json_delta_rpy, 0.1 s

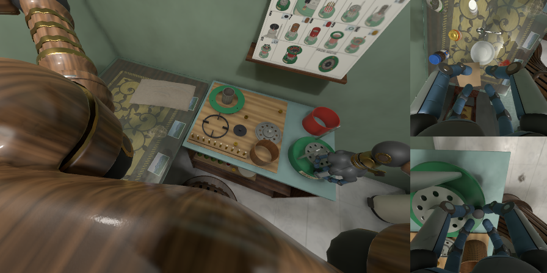R 426 -467 868, 0 0 -100, -73 68 0, 35, tips 0 -27 179, 27 0 179, 0 28 179, -27 -1 178. L -7 732 1211, 0 0 -100, 88 -47 0, 50, tips 0 35 179, 35 0 178, 0 -35 178, -34 0 178. Base. Camera 90 23 1558, 39 16 -91, 37 -93 0

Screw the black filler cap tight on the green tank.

{"right": {"position": {"x": 0.0, "y": 0.4, "z": 1.1}}}
